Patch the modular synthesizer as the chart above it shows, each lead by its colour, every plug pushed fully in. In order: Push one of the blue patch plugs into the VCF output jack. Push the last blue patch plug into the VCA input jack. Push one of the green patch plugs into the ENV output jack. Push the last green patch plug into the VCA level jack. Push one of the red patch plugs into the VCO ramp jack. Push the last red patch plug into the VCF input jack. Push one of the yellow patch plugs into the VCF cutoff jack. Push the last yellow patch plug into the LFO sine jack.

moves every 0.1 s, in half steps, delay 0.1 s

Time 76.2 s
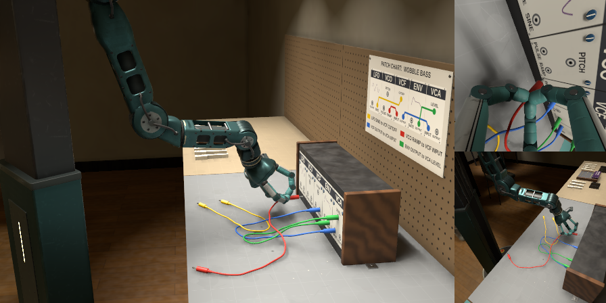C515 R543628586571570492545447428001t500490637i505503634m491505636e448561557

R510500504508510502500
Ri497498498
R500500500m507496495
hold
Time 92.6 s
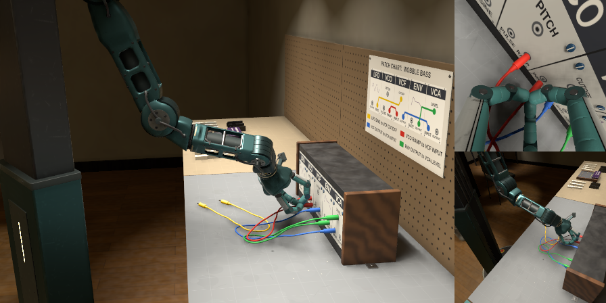C515 R550630574568573511542474413001t500490637i505503634m491505637e457559551

hold
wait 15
R510498500
R516498501t500511492i490494492m514492488
R520498501t500516488i485491486m519489482
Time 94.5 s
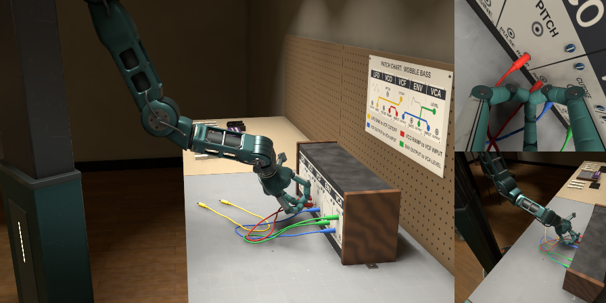C515 R550630575568573511542474413001t500490637i505503634m491505637e458559551

R520498501t500516487m520489481
R524496501
R528496501i485491486
R532496501
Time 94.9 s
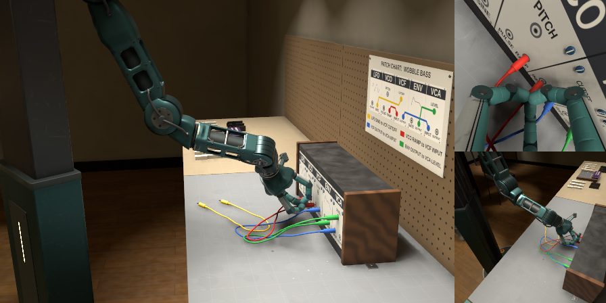C515 R551630575567573511542474413001t500490637i505503633m491505637e460558551

R536494502
R540494502
R544494502
hold
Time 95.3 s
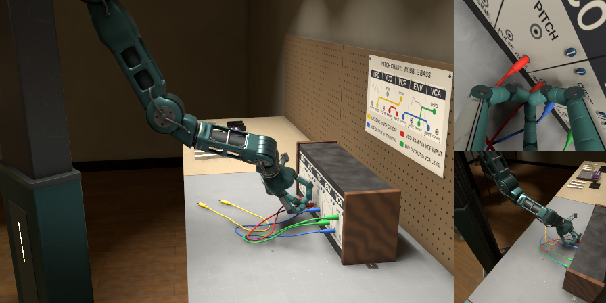C515 R552630575567574511543474413001t500490636i504503632m491505636e462557551

hold
R548494502t500518487i484491486m522487480
R550494502t500519486i483490484m523487478
R550492500m523486477
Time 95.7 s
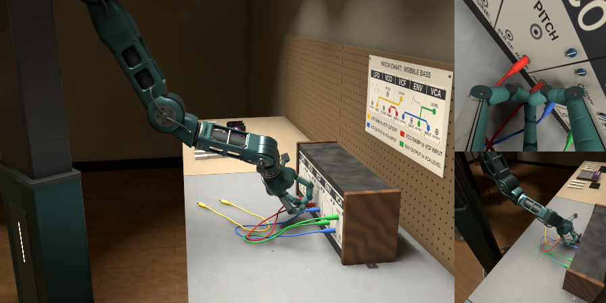C515 R552630575566574511543475413001t500490636i504502632m490506636e463556551

R544496502t500519486i482490484
hold
hold
R534498501t500517487i485491486m522488479
R524498501t500508494i494497495m512493489
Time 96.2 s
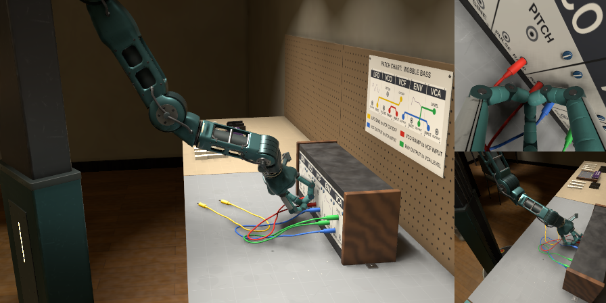C515 R553630575567574511543474413001t500490636i504502632m490506636e464556551

R514500501t500497499i506503502m500500498
R506500500t500493501i511506504m495503500
R500500500i510506505m494503501
R492502500i510506506m494504502
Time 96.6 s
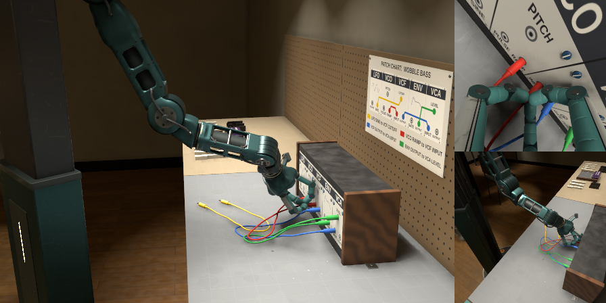C515 R554630575568573510542474413005t500487635i507504632m489506635e461557551

R488500499i505503503
R490498498i504502502m496502501
R492500498i501500500m497502501
Rt500499500i499500499
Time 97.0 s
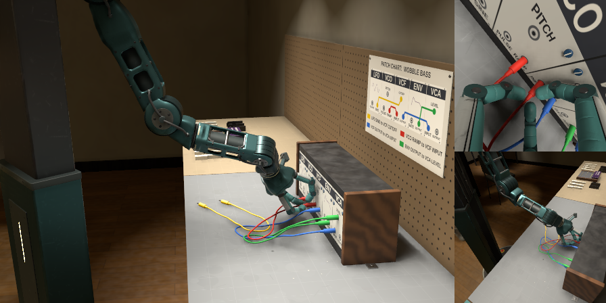C515 R552630575568572511542473413019t500483636i516509637m485509636e459558551

R500500500
hold
R498498500500498500500t500496500i502501500m496502500
R488494501496490496500t500494500i504502500m494503500
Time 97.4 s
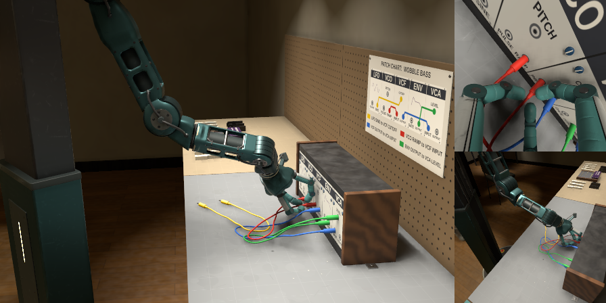C515 R552630575568573511542473413020t500482636i515509636m483510637e458558551

R476492503492482492500t500494500
R464488508488472489500t500496500m495503500
R455486516485464487500
R449488524483458487500t500500501m501500500
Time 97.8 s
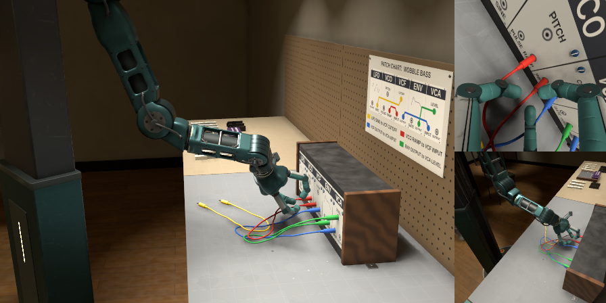C515 R547628576570570516551467421030t500476636i519511636m478513637e453560551

R445492530482452489500t500501500m503498500
R444494534482448491500
R446496536482448493500
R446500538484448495500t500501500
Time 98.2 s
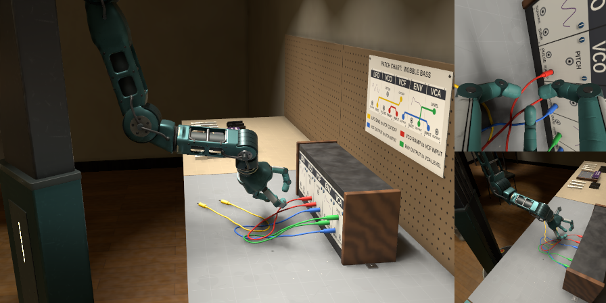C515 R535626582568567531571453448030t500477637i519511636m479512637e445562551

R448502538486448497500
R450502538486446501500
R452504538486446505500
R456506538488448507500
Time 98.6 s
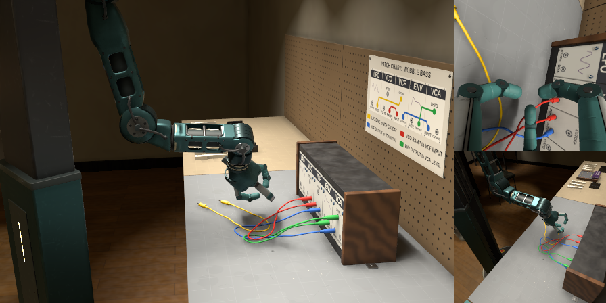C515 R523626591553570548583447485028t500477637i519511636m480512637e443563552

R458510536489448512500
R462510534489450518500
R467510533489452524500
R469510531489454528500
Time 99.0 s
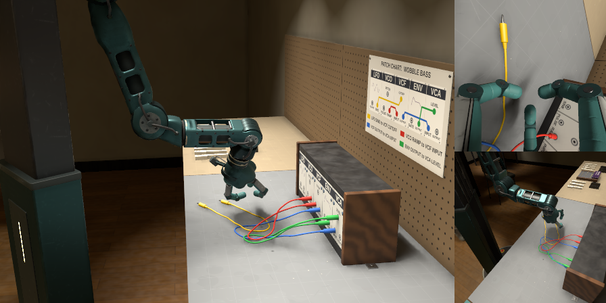C515 R513628599526578557586455523028t500477637i519511636m480512637e451561556

R469512529487454527500
R469512527485458519500
R469512523488462509500
R473514517492468502500
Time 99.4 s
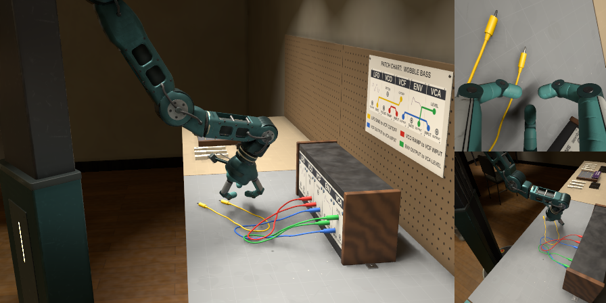C515 R506631605493585552580473554028t500477637i519511636m480512637e465554564

R481512511494476496500
R492508504496488496500
R498504500
hold
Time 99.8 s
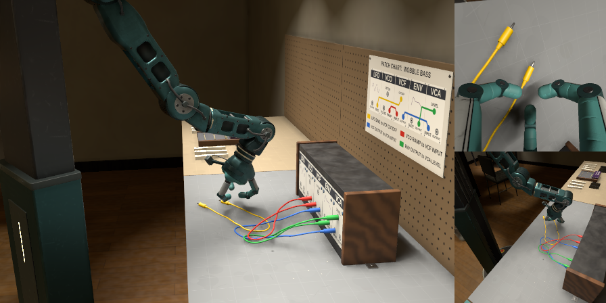C515 R501633607484587546568476569028t500477637i519511636m480512637e467552568

hold
R492508510
R483518517
R481524517
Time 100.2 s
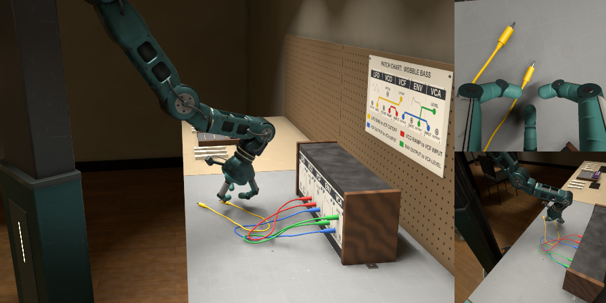C515 R501634608484587546568476569028t500477637i519511636m480512637e467552569

R485524513
R487524511
R492522510
R496514504
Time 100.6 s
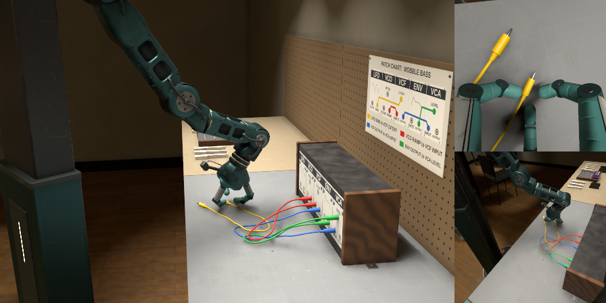C515 R497639611484587546568476569028t500477637i519511636m480512637e467551571

R500508500t500503500i498499500m502499500
Rt500505500i496498500m504498500
R500508496
R500508496500500500500t500503500m504498500
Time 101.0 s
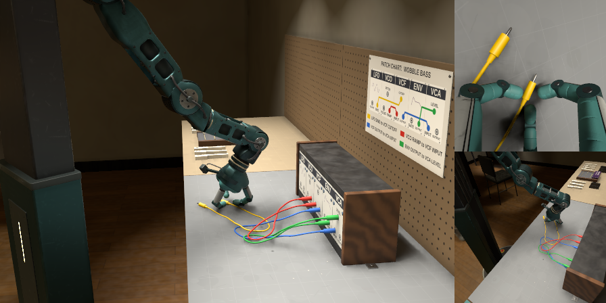C515 R497641612485587546568476569025t500480636i518510636m482511636e469550572

R498508496t500501499i497498498m503498499
Rt500504498i494496496m506497497
Rt500506497i491495495m508495495
R496506496i493496496
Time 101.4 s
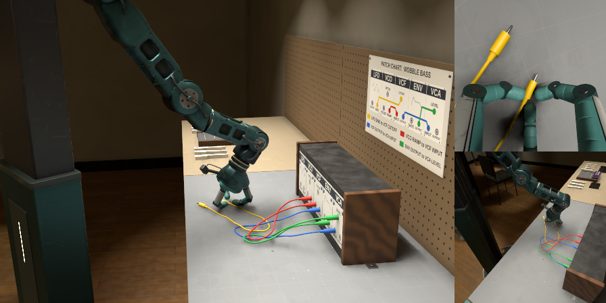C515 R497641612485588546568475569017t500483635i513508635m485509635e469550572

Ri496498498m505497498
Rt500504498i498499500
Rt500505498i499499502m505497498
R498500498t500506497m506496497
